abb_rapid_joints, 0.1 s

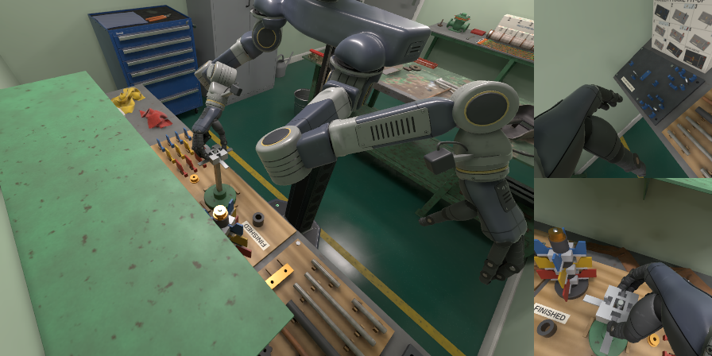R joints 34 51 -84 120 31 -76 74, 401 36 256, -7 43 -90, 98 18 0, 50, tips 15 13 125, 23 78 126, 6 79 125, -10 43 56, -22 42 51. L joints 28 86 57 105 -72 -93 -35, 179 620 423, 0 0 -100, 2 -100 0, 96, tips 15 12 123, 21 -106 124, 4 -106 125, -13 -107 122, -28 -104 102. Torso joints 730. Base. Camera 584 617 791, -38 -56 -74, -87 50 7
T_ROB_R: MoveAbsJ [34.2,51.1,-84.4,120.5,31.1,-76.3,73.6], vmax, fine, tool0;
T_ROB_R: g_MoveTo 50.1;
T_ROB_R: Set_thumb [15.1,13.3,124.6];
T_ROB_R: Set_index [23.4,78.2,125.8];
T_ROB_R: Set_middle [5.6,78.5,125.4];
T_ROB_R: Set_ring [-10.3,42.6,56.0];
T_ROB_R: Set_little [-21.9,41.8,50.5];
T_ROB_L: MoveAbsJ [27.8,86.4,57.2,105.0,-71.6,-93.1,-34.6], vmax, fine, tool0;
T_ROB_L: g_MoveTo 96.0;
T_ROB_L: Set_thumb [15.1,12.0,123.1];
T_ROB_L: Set_index [21.1,-105.7,124.2];
T_ROB_L: Set_middle [4.0,-106.2,125.3];
T_ROB_L: Set_ring [-12.5,-106.9,121.5];
T_ROB_L: Set_little [-28.1,-104.4,102.2];
Set_torso [730.3];
Set_base [0.0,0.0,0.0];

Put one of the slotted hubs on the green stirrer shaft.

T_ROB_R: MoveAbsJ [35.9,49.4,-87.5,119.5,28.8,-73.8,73.3], vmax, fine, tool0;
T_ROB_R: g_MoveTo 35.3;
T_ROB_R: Set_thumb [17.1,34.6,121.5];
T_ROB_R: Set_index [22.6,67.5,124.3];
T_ROB_R: Set_middle [6.1,68.0,122.9];
T_ROB_R: Set_ring [-10.6,42.3,55.7];
T_ROB_R: Set_little [-21.5,41.8,50.5];
T_ROB_L: MoveAbsJ [27.8,86.3,57.3,105.0,-71.5,-93.0,-34.5], vmax, fine, tool0;
Set_base [0.1,0.0,0.0];
